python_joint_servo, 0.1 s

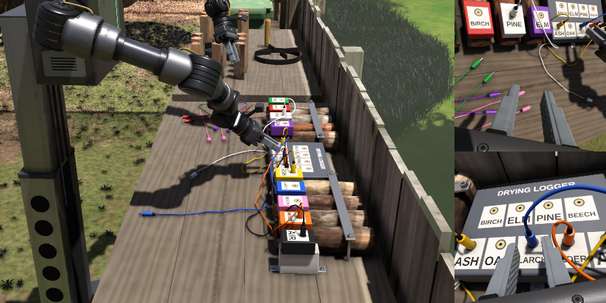R joints 71 -2 -120 74 -21 -57 -46, 631 55 951, 79 17 -59, 21 -98 -1, 27. L joints 66 78 -64 115 -64 5 -69, 477 402 1145, 33 -41 -85, -32 -89 31, 27. Torso joints 917. Base. Camera 589 -1634 1701, -6 91 -42, 100 7 0
right.servo_j([1.240, -0.041, -2.092, 1.291, -0.365, -0.988, -0.800])
right.gripper.move(0.027)
left.servo_j([1.155, 1.362, -1.116, 2.013, -1.109, 0.088, -1.200])
left.gripper.move(0.027)
torso.move(0.917)
base.move(0.000, 0.000, 0.000)

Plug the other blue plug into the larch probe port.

right.servo_j([1.257, 0.040, -1.927, 1.486, -0.572, -1.079, -0.756])
left.servo_j([1.155, 1.362, -1.116, 2.014, -1.109, 0.087, -1.199])
